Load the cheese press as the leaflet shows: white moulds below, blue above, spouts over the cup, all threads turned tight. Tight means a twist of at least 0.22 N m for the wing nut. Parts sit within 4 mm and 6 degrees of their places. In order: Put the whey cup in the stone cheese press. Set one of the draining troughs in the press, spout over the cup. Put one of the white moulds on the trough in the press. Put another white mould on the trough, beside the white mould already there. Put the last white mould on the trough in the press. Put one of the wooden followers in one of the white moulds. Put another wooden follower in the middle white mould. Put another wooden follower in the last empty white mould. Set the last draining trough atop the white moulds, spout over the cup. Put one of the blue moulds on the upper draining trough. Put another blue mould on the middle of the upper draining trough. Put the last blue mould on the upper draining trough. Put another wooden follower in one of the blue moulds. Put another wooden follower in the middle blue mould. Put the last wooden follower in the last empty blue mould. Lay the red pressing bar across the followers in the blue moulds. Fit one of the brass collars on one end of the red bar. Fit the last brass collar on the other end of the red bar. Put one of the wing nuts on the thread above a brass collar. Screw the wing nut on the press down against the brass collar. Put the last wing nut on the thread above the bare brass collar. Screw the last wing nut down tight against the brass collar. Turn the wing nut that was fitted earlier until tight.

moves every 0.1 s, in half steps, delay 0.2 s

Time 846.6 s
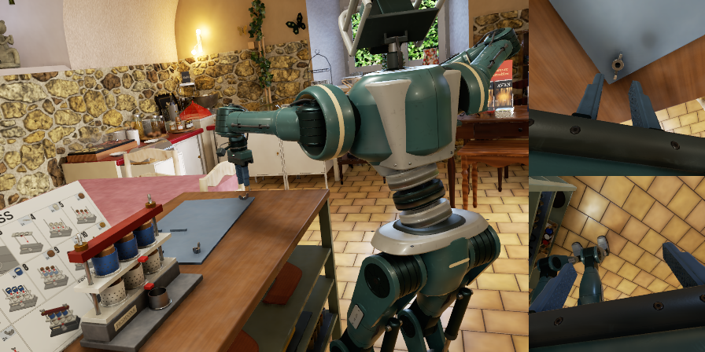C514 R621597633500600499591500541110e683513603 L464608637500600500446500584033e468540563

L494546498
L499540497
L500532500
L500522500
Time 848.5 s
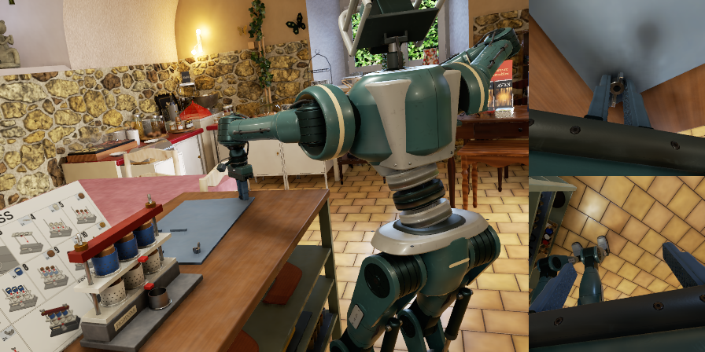C514 R621597633500600499591500541110e683513603 L462622635500600500445500583017e469547563

L498442499500498500500
L498448499
L498458499
L500476500
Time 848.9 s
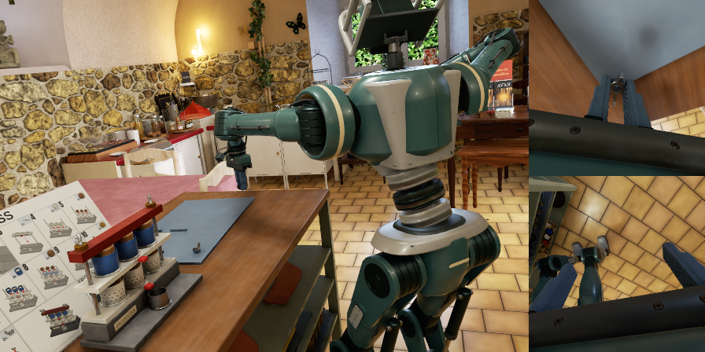C514 R621597633500600499591500541110e683513603 L462612635500600500445500583017e467542562

hold
hold
hold
B499501503
L500500500 B496503513
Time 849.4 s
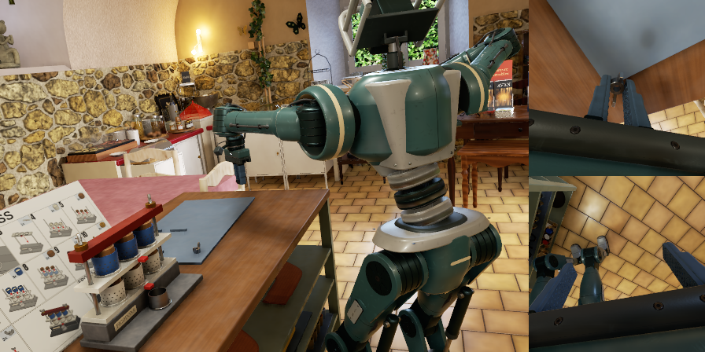C514 R621597633500600499591500541110e683513603 L462606635500600500444500583017e467539561

B492507527
B488510541
B485513553
B482515563
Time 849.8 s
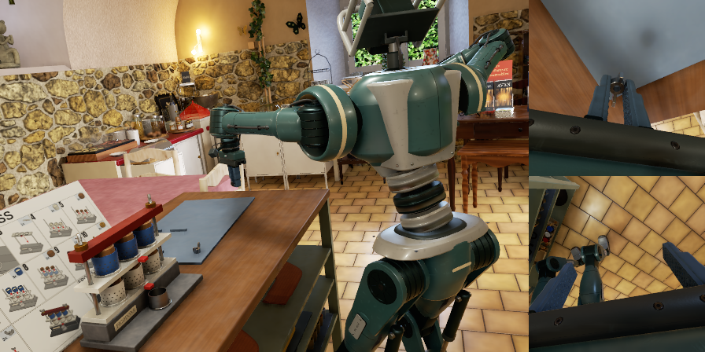C514 R614597632500600499589500546110e679513605 L455606626500600500440500580017e465539555

B480516571
B478517576
B478518577
B478518576
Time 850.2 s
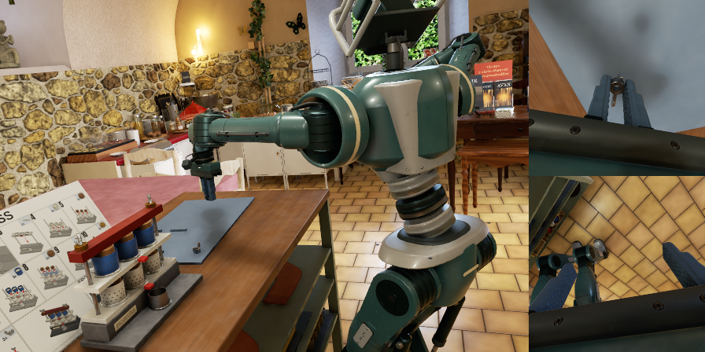C514 R590597627501600499579500562110e661513611 L435606591500600500426500567017e458539525

B479516571
B481514564
B484512555
B488510543
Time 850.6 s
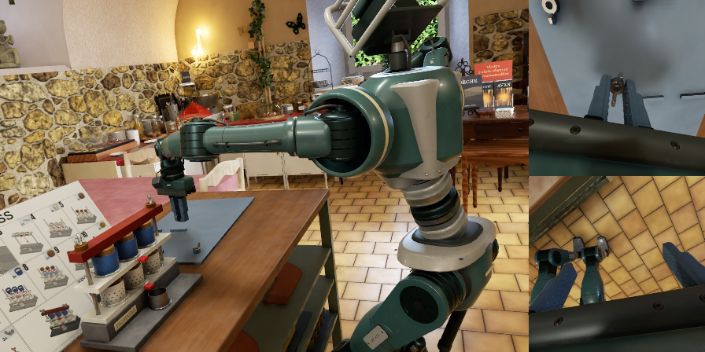C514 R565597615501600499564500577110e637513615 L421606547500600500413500550017e458539487

B492507529
B496504515
hold
hold
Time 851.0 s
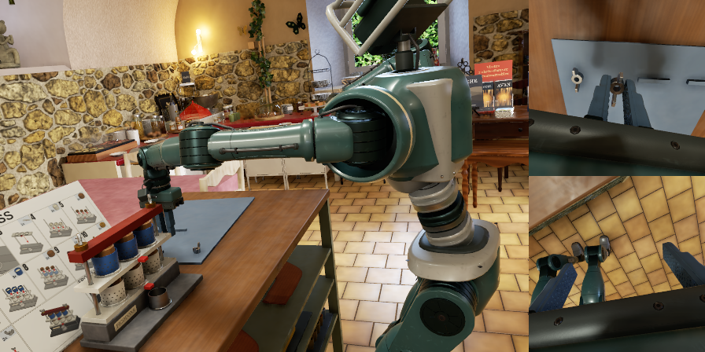C514 R553597607501600500554500584110e622513615 L418606523500600500408500540017e462539464

hold
hold
hold
hold
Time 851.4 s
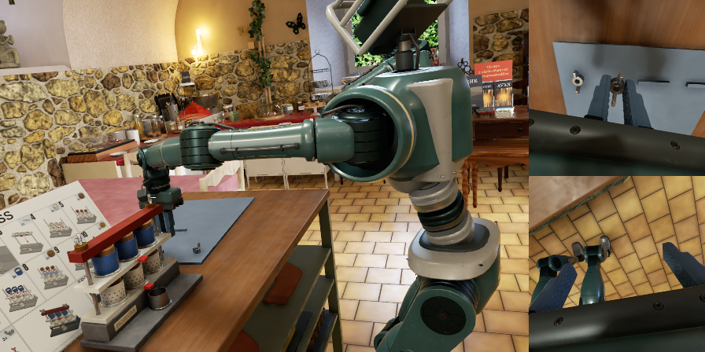C514 R553597607501600499554500584110e622513615 L418606523500600500408500540017e462539463

hold
L495484487
L488466471
L480448455
L476440444
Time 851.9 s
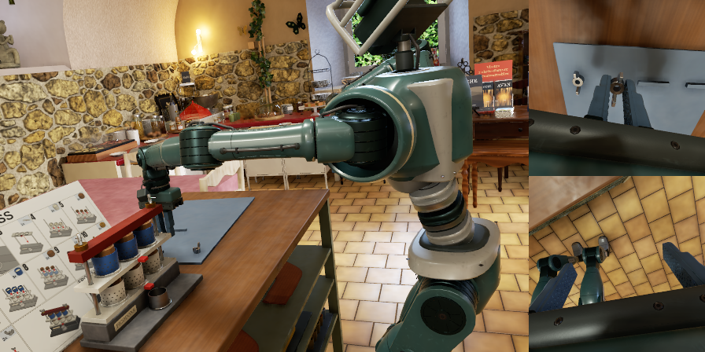C514 R553597607501600499554500584110e622513615 L418605522500600500408500540017e462539462

L473428436
L472424434
L471422431
L471424431
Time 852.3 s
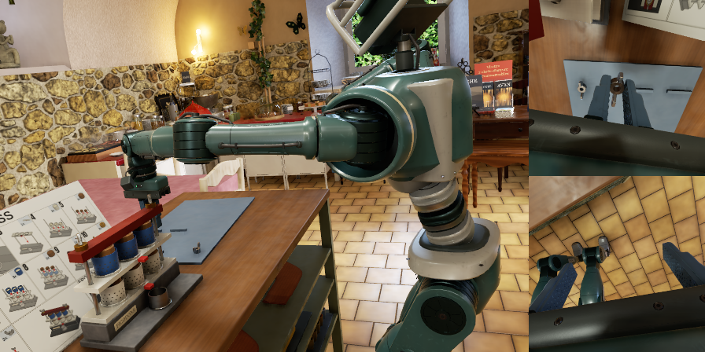C514 R553597607501600499554500584110e622513615 L413593511500600500408500540017e461533454

L471422431
L469422430
L471424431
L472426427
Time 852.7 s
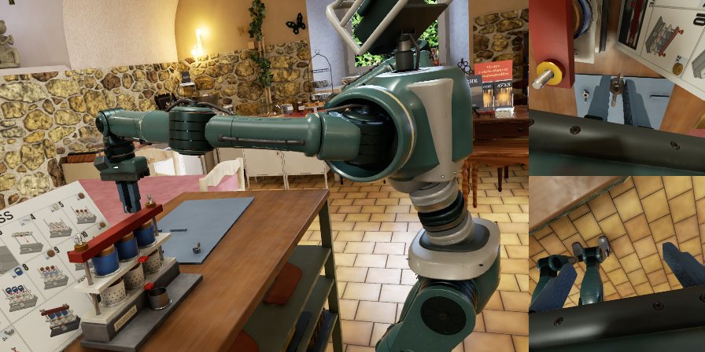C514 R553597607501600499554500584110e622513615 L407577496500600500408500540017e462527446

L475436420
L479448411
L486468401
L494486395
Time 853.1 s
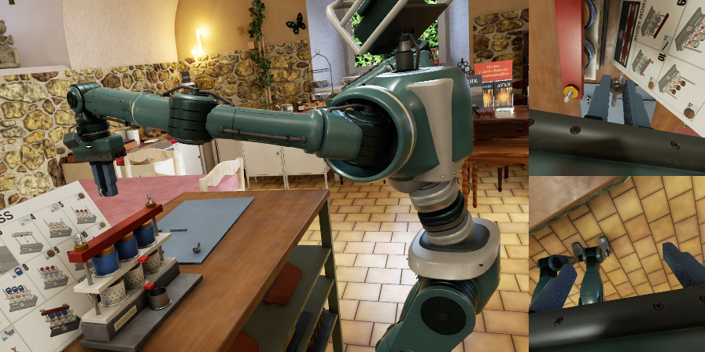C514 R553597607501600499554500584110e622513615 L401562481500600501408500540017e464522442

L501506394
L506516394
L509522393
L509522397
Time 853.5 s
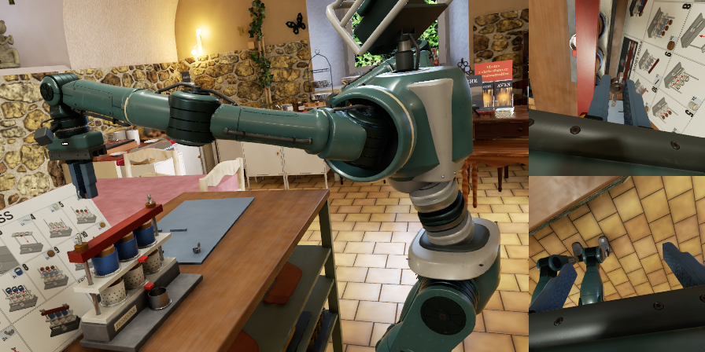C514 R553597607501600499554500584110e622513615 L400558460500600500408500540017e466521430

L508520410e523510445
L507516423500498500500
L504510445
L502508464
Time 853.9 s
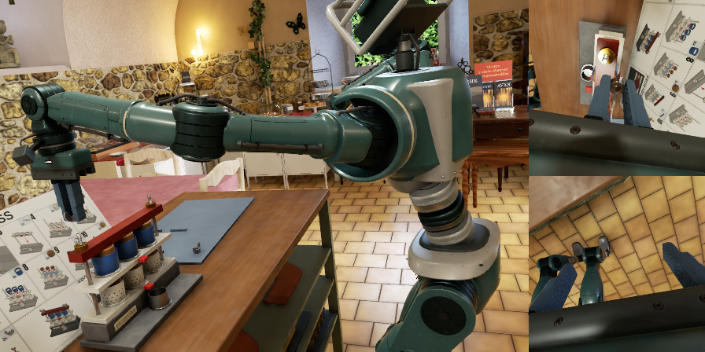C514 R553597607501600499554500584110e622513615 L401562439500600501408500540017e471525416

L501504483498500499500
hold
hold
hold
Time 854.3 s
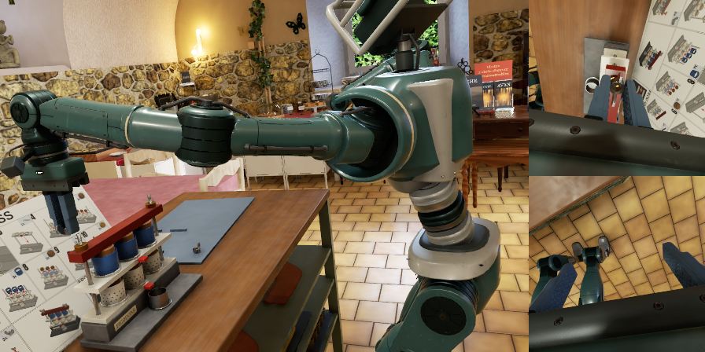C514 R553597607501600499554500584110e622513615 L402564430500600501408500539017e473526411

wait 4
L499500502
hold
hold
hold
L502500501
L504502506
L505502509
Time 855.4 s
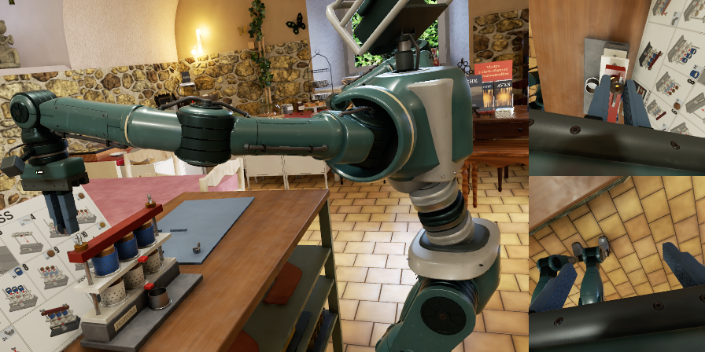C514 R553597607501600499554500584110e622513615 L402564430500600500408500539017e473526412

L506504511
L506504511
L504504510
L504502510
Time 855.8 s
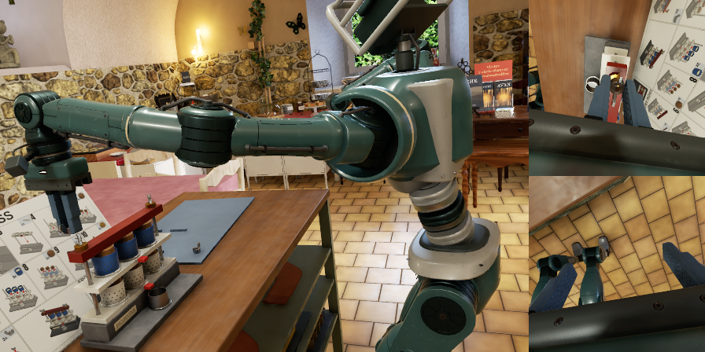C514 R553597607501600499554500584110e622513615 L403565432500600500408500539017e473526411

L504502510
L503504508
L501504503
L500504500
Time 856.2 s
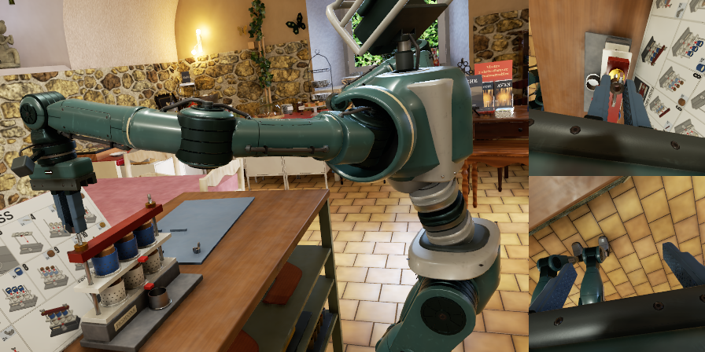C514 R553597607501600499554500584110e622513615 L404565434500600500408500539017e473526411

L500504500
L500504500
L500504500
L500506500
